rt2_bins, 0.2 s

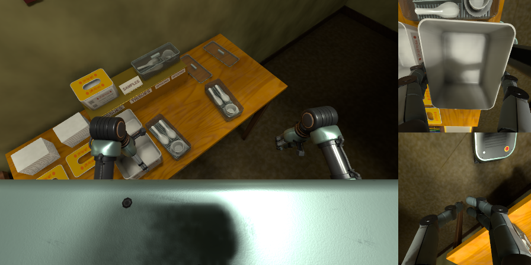R 365 -361 145, -1 0 -100, 8 100 0, 5, tips 0 -11 145, 12 11 147, -12 11 147. L 319 251 170, -1 0 -100, -78 -62 0, 126, tips 0 75 145, 12 -73 146, -12 -72 146. Base. Head 0 65. Camera 113 -2 834, 42 0 -91, 0 -100 0

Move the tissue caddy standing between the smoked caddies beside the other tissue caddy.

0 128 128 128 128 128 128 245 128 128 128 128 128 128 128 128 128 128 129 117 128 128 128 21 128 128 128 128 128 128 128 128 128 128 128 128 128 128
